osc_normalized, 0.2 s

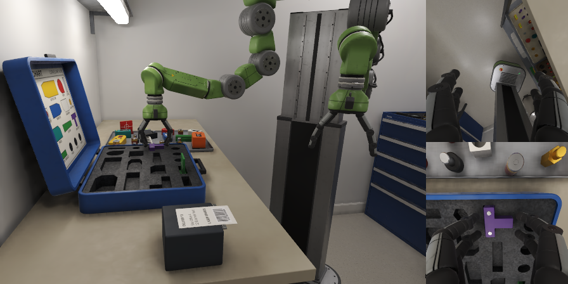R 409 -432 926, 0 0 -100, -75 66 0, 63, tips 18 -38 147, 18 41 147, -18 42 146, -18 -38 147. L 370 229 1026, 0 0 -100, 19 -98 0, 126, tips 18 74 147, 18 -74 147, -18 -74 147, -18 74 147. Base. Camera 1179 376 1225, -79 -55 -26, -58 82 3

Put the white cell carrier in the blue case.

[-0.053, -0.073, 0.112, 0.000, 0.000, 0.000, 0.03, 0.000, 0.000, 0.000, 0.000, 0.000, 0.000, 0.000, 0.000, 0.000, 0.000, 0.000, 0.000, 0.000, 0.000, 0.000, 0.000, 0.000, 0.000, -1.00, 0.000, 0.000, 0.000, 0.000, 0.000, 0.000, 0.000, 0.000, 0.000, 0.000, 0.000, 0.000, 0.000, 0.000, 0.000]
